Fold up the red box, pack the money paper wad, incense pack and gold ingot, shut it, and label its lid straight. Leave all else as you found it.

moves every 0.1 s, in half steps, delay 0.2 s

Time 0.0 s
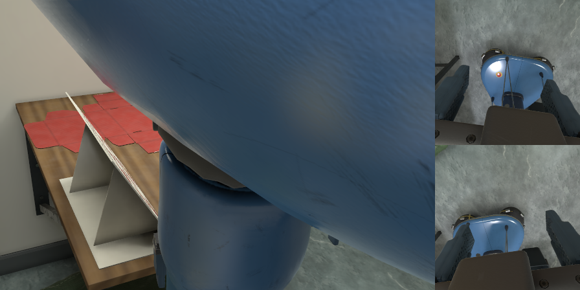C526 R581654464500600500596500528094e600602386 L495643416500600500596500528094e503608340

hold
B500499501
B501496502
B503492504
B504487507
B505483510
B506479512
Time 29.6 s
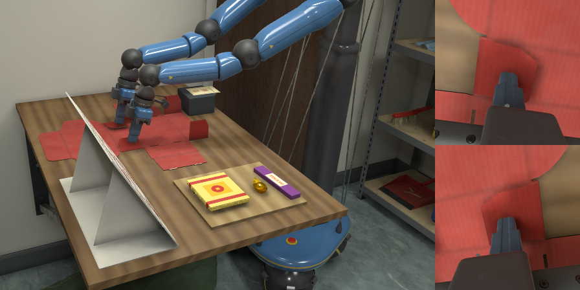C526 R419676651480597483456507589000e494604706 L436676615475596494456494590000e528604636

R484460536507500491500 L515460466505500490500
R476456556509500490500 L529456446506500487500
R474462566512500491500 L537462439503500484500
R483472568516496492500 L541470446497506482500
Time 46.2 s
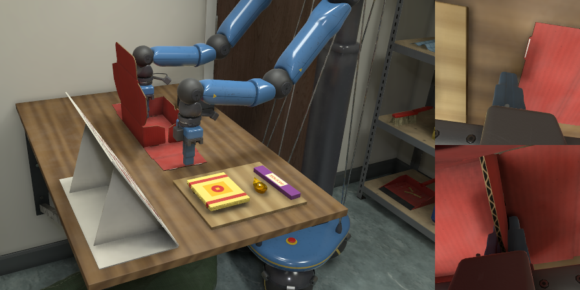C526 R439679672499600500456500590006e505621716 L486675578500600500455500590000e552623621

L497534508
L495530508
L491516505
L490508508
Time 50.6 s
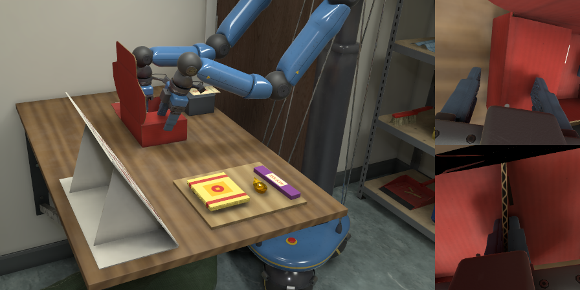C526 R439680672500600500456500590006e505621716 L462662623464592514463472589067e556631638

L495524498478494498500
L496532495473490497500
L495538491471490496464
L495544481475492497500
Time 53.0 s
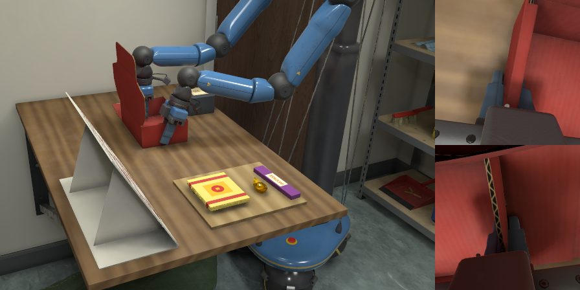C526 R439680672499600500456500590006e505620716 L462678618465592483455500589014e559633643

hold
hold
R499512503499498498524 L506530498501498497490
R497504503 L506526498
R498500501
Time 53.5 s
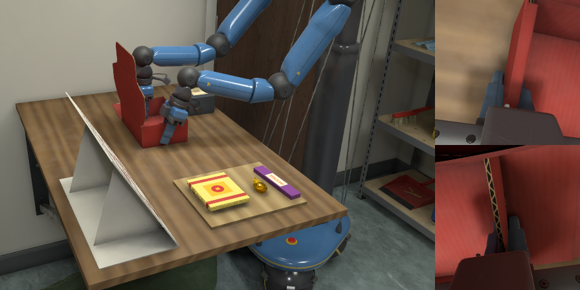C526 R439680672499600500456500590006e505621716 L462678618465592483455500590014e559633643

R498490501
R499454498
R497420499
R496402500
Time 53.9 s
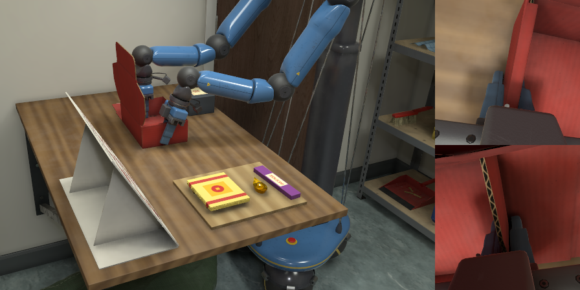C526 R439677673500600500455500589026e505621716 L462678618465592483455500590013e560634643

R491404510
R476432539499500503500
R460464571498500505470
R454490586500500500500
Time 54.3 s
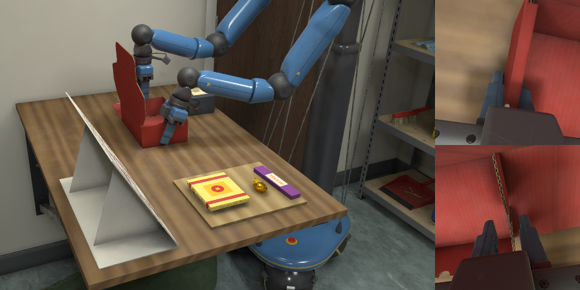C526 R437656675499600499455501589030e503619717 L462678618465592483455500590013e560634643

R450506589503500497500
R449512590505500496500
R450518589503500497500
R457540578
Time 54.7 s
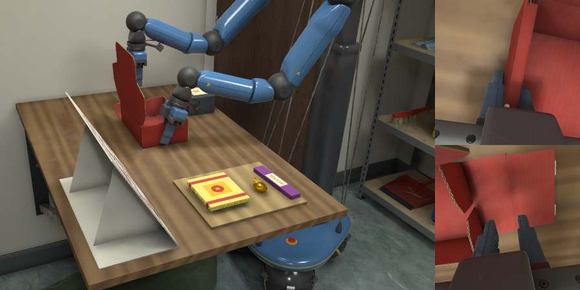C526 R427654694499600499455500589013e497619726 L462678618465592483455500590013e560634643

R464564563
R475586542
R485592523
R494560507
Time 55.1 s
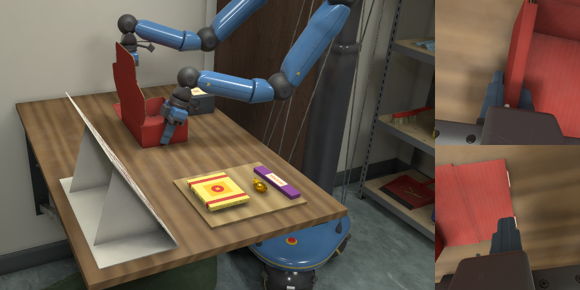C526 R419667711500600499455501589000e495618733 L462678618465592483455500590013e560634643

R497520499
R499504496
hold
hold
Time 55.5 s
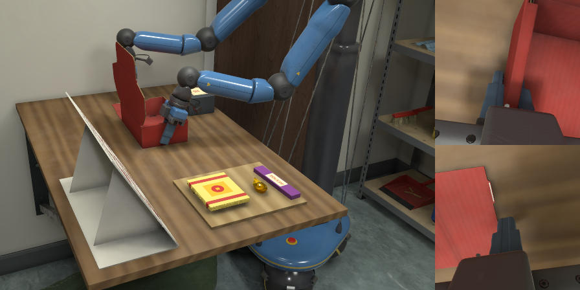C526 R418675713500600500455500589000e495619733 L462678618465592483455500590013e560634643

hold
R497504497
R494504496
hold
hold
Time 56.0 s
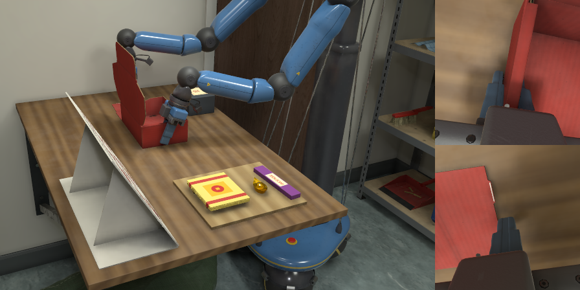C526 R418675713500600500455500589000e495619733 L462678618465592483455500590013e560634643

R499502496
hold
R499508496
R499524496
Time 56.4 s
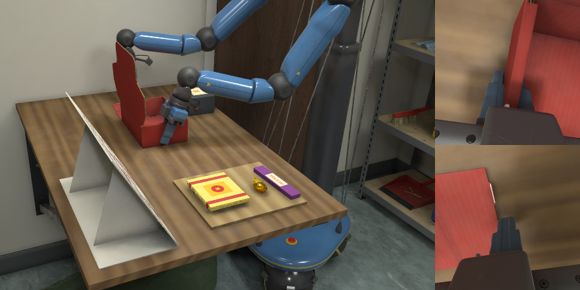C526 R418675712500600500455500589000e495618733 L462678618465592483455500589013e560634643

R500532496500502500500
R502524493
R501514491
R504508488
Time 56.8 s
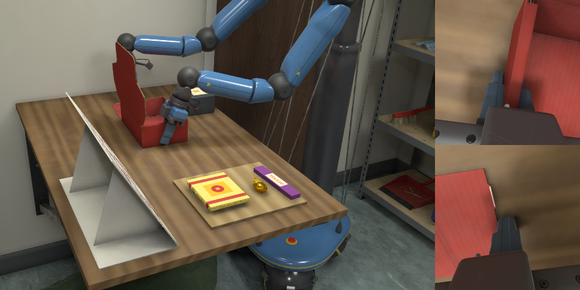C526 R418680711500600500456500590000e495619733 L462678618466592483455500589013e560634643

R503502486499500498500
R505494485491500493500
R505486485481498490500
R505482485473498487500 L503526501
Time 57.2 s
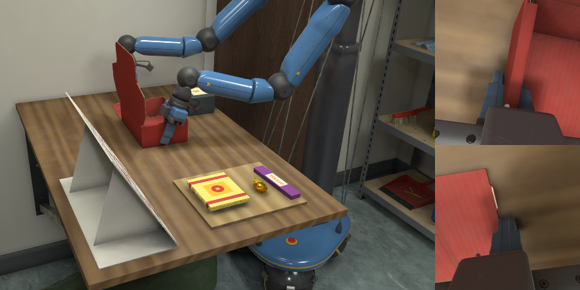C526 R419679711502600496456505590000e495619733 L462678617466592483455500589013e560634643

R506478483468500482500
R507478480465500481500
R509478477468498482500
R509476473470498483500
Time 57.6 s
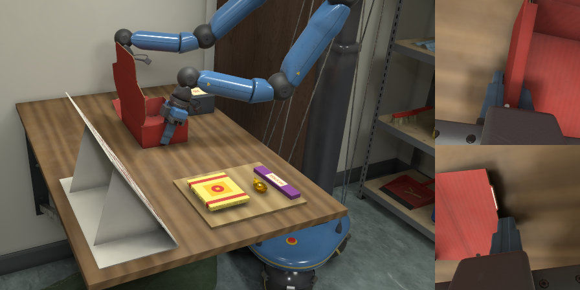C526 R419674709512596473458530586000e491616738 L462678617466592483455500589013e559634643

R513478467473498487500
R519482459476500488500
R523490448478500487500
R527502443483498489500
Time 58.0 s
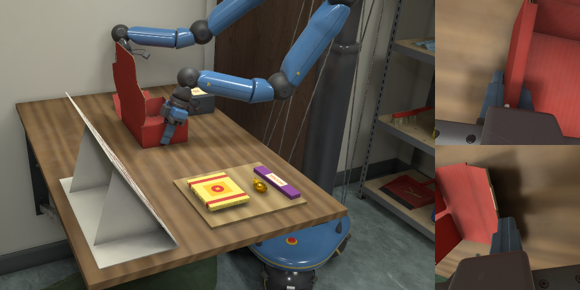C526 R422667704520587456461549578000e488613740 L462678617466592483455500589013e559633643

R524504444489500493500
R521502449494500496500
R520510456
R507524480
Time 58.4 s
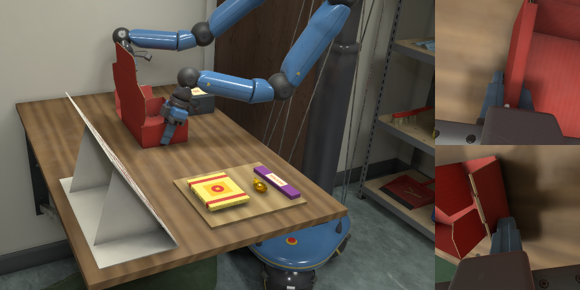C526 R427668693525583450463555574000e491615737 L462678617466592483455500589013e560634643

R497534499
R492538507
R493540509
R493540509503500501500
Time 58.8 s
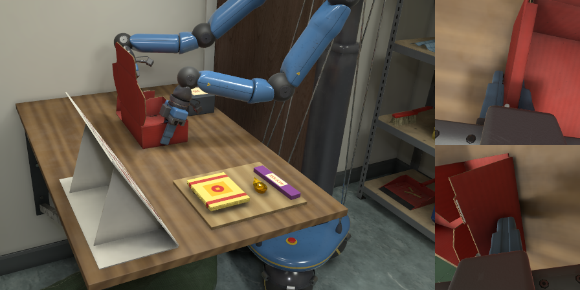C526 R428673692525583450463556574000e490615737 L462678617466592483455500589013e560634643

R495530504505500502500
R500506494510500503500
R503486486513500506500
R506472483518500508500
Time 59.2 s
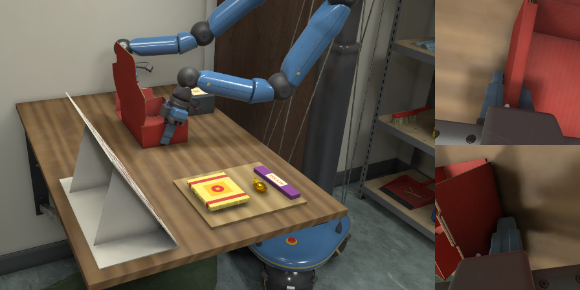C526 R427678694523585453462553576000e490615737 L462678617466592483455500589013e560634643

R507466478521500509500
R509462473521500509500
R510462470518500508520
R511468472513498506500
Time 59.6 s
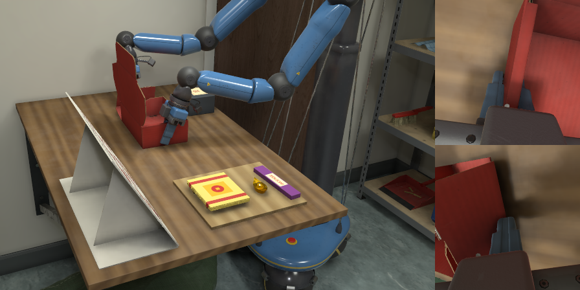C526 R428670691517593466459538583000e495619732 L462678617466592483455500589013e559634643

R509474473506498504540
R509478473500500500540
R509482473497500497540
R511486468492500495540
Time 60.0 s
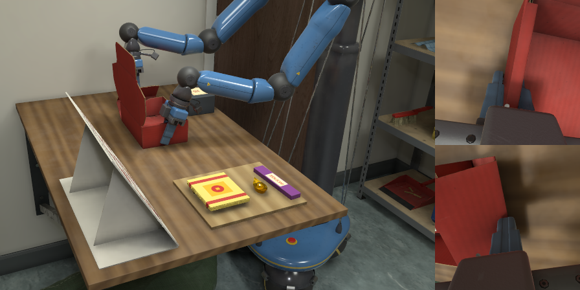C526 R431663686514595472458531585009e497619729 L462678617466592483455500589013e559634643

R516492458487500501540
R520498445484500515528
R525504435487500527500
R526510434496502534500
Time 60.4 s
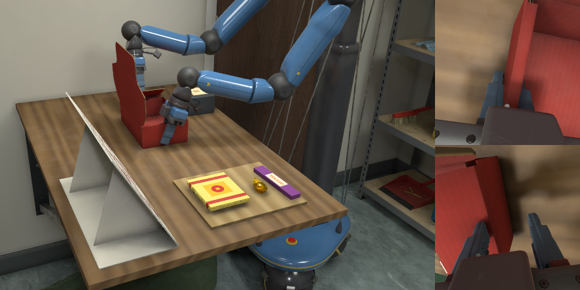C526 R436660676508592462456537582065e501622728 L462678617466592483455500589013e560634643

R522516445502502533500
R509518469507504523500
R498520488511506517500
R493522494512506515500
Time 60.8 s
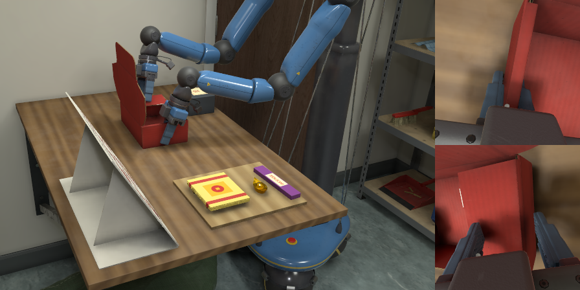C526 R440663666487593464451525583066e513630726 L462678617466592483455500589013e559633643

R494526496515506516500
R493534498520508520500
R488542502521510522464
R478546510515508516500
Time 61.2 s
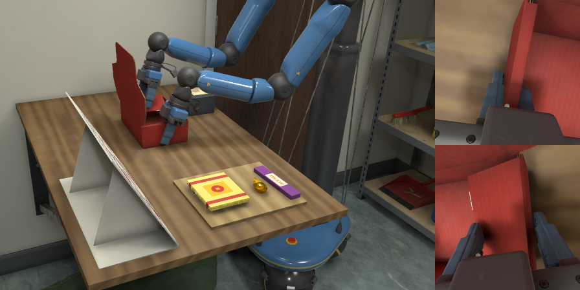C526 R439667666475593475453510587066e518632724 L462678617466592483455500589013e559633643

R474542516507504508460
R477534519503502503460
R484520515501502502460
R490506508500500500466
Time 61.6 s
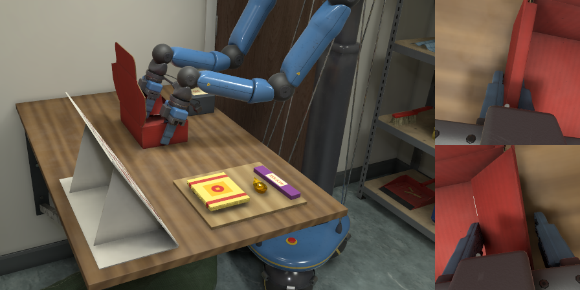C526 R436676669467593483455500589045e520633724 L462678617466592483455500589013e559634643

R494502507500500500462
hold
R494502502
hold
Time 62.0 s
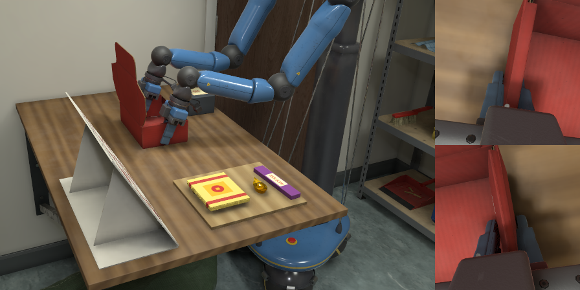C526 R435677671467593483456501590014e519633725 L462678617466592483455500589013e559634643

R498502494501500502496
R499506496
R499512496500500500497
R499516498500502500505
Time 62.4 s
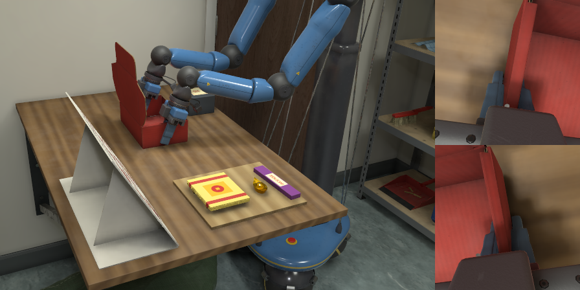C526 R435677671466593483455500589014e520633725 L462678617466593483455500589013e559633643

R501522497
R501528497
R504534499
R504540499
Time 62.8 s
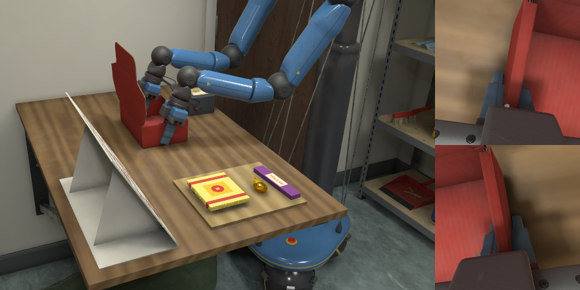C526 R435677671465592483456500590013e520633725 L462678618466593483455500589013e559633643

R506542498
hold
hold
R506540498501500497500
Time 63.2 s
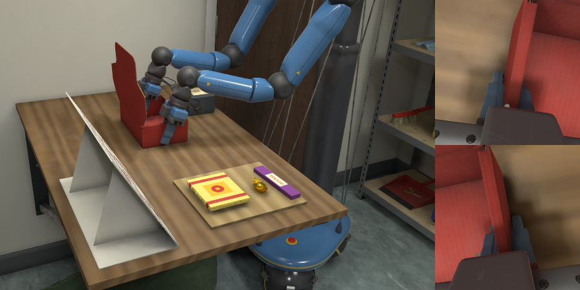C526 R435677671465592483456500590013e520633725 L462678617466593483455500589013e559633643

hold
hold
R501526497
R499514498
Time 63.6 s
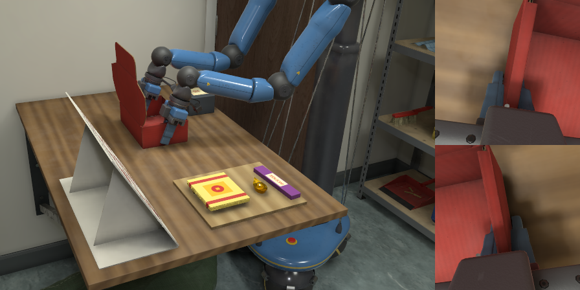C526 R435677671466592483456500590013e520633725 L462678617466593483455500589013e559633643

R497504499
R497498499501500497490
R497496499
hold
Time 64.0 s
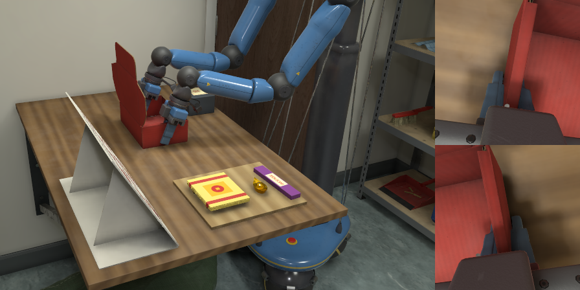C526 R435677671466593484456499590013e520633725 L462678617466593483455500589013e559634643

hold
hold
hold
hold
hold
